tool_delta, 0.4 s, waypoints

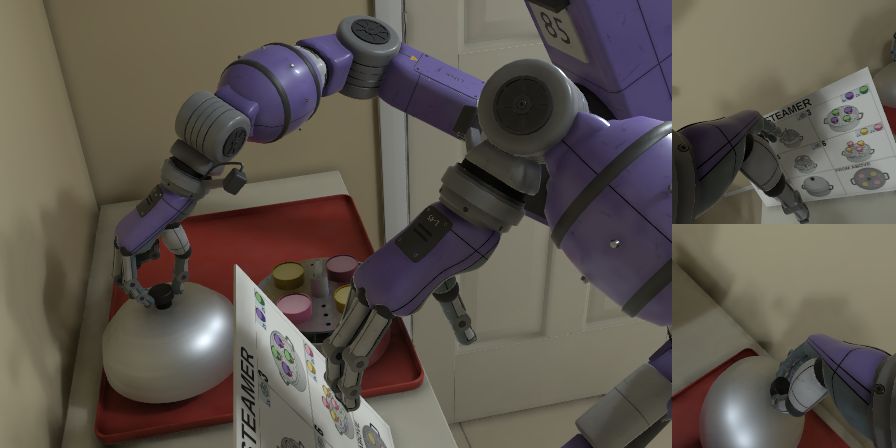R -264 556 794, 0 100 0, -91 0 -41, 23, tips 15 27 124, 24 65 125, 6 66 125, -10 40 61. L 26 419 485, 0 100 0, 92 0 40, 96, tips 15 12 123, 21 -106 124, 4 -106 125, -13 -107 122. Base. Camera 693, -4 51 86, 100 7 0

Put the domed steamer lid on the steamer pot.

R504481405500500500485t501516495i499491498m500492497r500501496 L500501500i500499499
